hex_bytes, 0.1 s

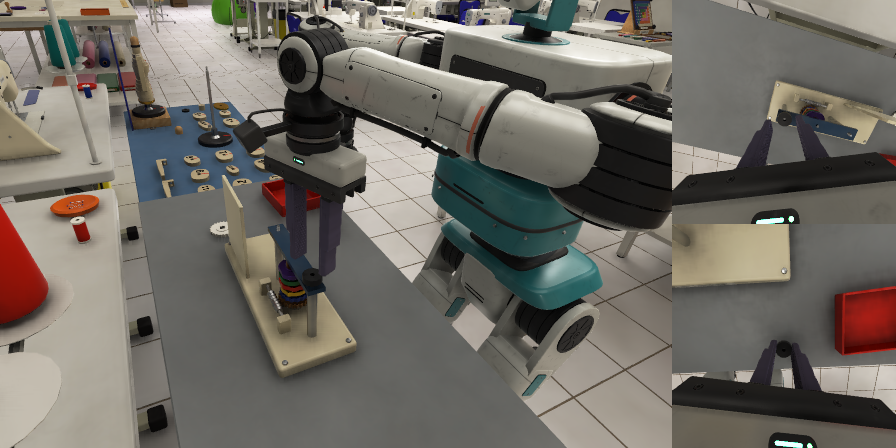R 13 492 804, 1 100 0, -25 0 97, 27. L -20 353 467, 0 100 0, -76 0 66, 44. Base. Camera 532, 2 54 84, 100 -4 0

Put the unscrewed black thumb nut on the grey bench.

7F97FC85280A80A817FFF800800800800800800A7F800800800
